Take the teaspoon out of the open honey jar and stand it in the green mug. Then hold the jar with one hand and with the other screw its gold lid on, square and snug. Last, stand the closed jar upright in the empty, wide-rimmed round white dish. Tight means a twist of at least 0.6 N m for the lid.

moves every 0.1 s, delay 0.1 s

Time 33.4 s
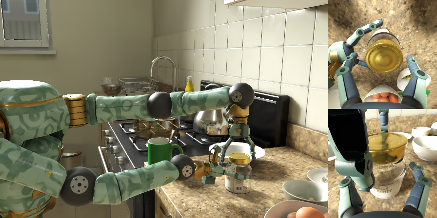C511 R552578445591519537538501407083t500451596i500551595e453571406 L552568445500600500598500521083t500551596i500451596e498537476

Ri500496502 Lt500498501
R496498499i500497501 L497499501499500500500
R490496497 L497499502496500499500
R483494495 L497499503493499498500
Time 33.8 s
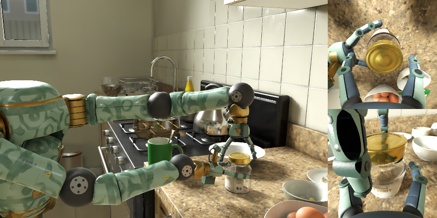C511 R550577444591519537538501407083t500452596i500548597e452573405 L552568445500600497598500521083t500549597i500451596e498538478

R474489491499500501500 L496498506486497498500
R468482487498500503500 L496497509480494498500e497508534
R467474487497500508500 L497498511476490498500
R469468488496500511500e501494480 L497498510475487500500
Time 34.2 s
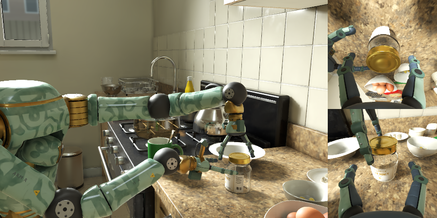C511 R539570439589526536538500407083t500452596i500548597e447581398 L552568448505596471596504529083t500549597i500451596e496542492

R473466490495500513500 L497498509475483503500
R477469491494500513500 L498499507476479507500
R482475493495500510500 L498500506476476512500
R488483495497500507500 L498500505477474517500
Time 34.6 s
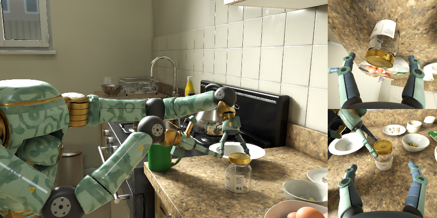C511 R529558435583544534538500407083t500452596i500548597e450575392 L551568451510580441581528551083t500549597i500451596e492548504

R493491497 L498501504479472522500
L498502502480470527500
L498502500482469531500
L499502499484470535500
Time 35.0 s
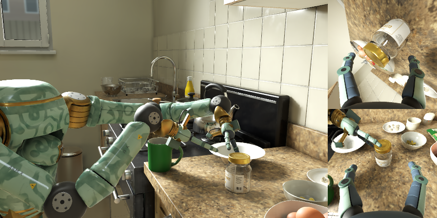C511 R528556435582547533538500407083t500452596i500548597e451573392 L551568452513564424535569563083t500549597i500451596e488552510

L499503498486470537500
L499504497487470539500e498501502
R498499500 L498504496489470541500
L498504495491470541500
